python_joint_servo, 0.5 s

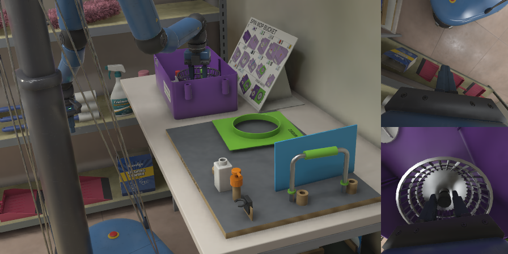R joints -31 18 75 0 -92 164, 479 23 902, 0 0 -100, 73 -69 0, 38. L joints 92 -8 59 0 -52 0, 72 431 670, 0 0 -100, -100 -3 0, 0. Torso joints 820. Base. Camera -422 -1358 1487, 47 77 -43, 84 -55 -6
right.servo_j([-0.537, 0.310, 1.302, 0.004, -1.611, 2.867])
right.gripper.move(0.038)
left.servo_j([1.607, -0.134, 1.036, -0.001, -0.900, -0.006])
left.gripper.move(0.000)
torso.move(0.820)
base.move(0.000, 0.000, 0.000)

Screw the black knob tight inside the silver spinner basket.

right.servo_j([-0.537, 0.312, 1.300, 0.004, -1.613, 2.584])
